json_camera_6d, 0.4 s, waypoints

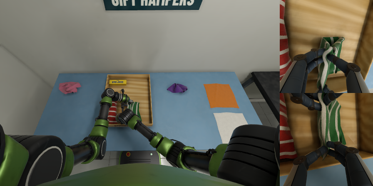R -96 192 924, 23 18 96, 97 -15 -20, 0, tips 0 -7 143, 12 8 145, -12 8 145. L -97 91 983, 23 39 89, 97 -14 -18, 0, tips 0 8 143, 12 -9 145, -12 -9 145. Base. Head 0 60. Camera 989, 0 -49 -87
{"right": {"position": [-0.096, 0.192, 0.924], "rotation": [-0.102, -0.972, 0.212, 0.969, -0.145, -0.200], "gripper": 0.000, "thumb": [0.000, -0.007, 0.143], "index": [0.012, 0.008, 0.145], "middle": [-0.012, 0.008, 0.145]}, "left": {"position": [-0.097, 0.091, 0.983], "rotation": [-0.052, -0.909, 0.413, 0.973, -0.140, -0.185], "gripper": 0.000, "thumb": [0.000, 0.008, 0.143], "index": [0.012, -0.009, 0.145], "middle": [-0.012, -0.009, 0.145]}, "base": [0.000, 0.000, 0.000], "head": [-0.001, 1.052]}

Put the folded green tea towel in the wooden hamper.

{"right": {"position": [-0.123, 0.204, 0.943], "rotation": [-0.126, -0.968, 0.216, 0.949, -0.181, -0.259], "gripper": 0.000, "thumb": [0.000, 0.000, 0.140], "index": [0.012, 0.003, 0.143], "middle": [-0.012, 0.003, 0.142]}, "left": {"position": [-0.126, 0.102, 1.002], "rotation": [-0.057, -0.908, 0.416, 0.955, -0.172, -0.243], "gripper": 0.000, "thumb": [0.000, 0.001, 0.140], "index": [0.012, -0.004, 0.143], "middle": [-0.012, -0.003, 0.143]}, "base": [0.000, 0.000, 0.000], "head": [-0.002, 1.051]}
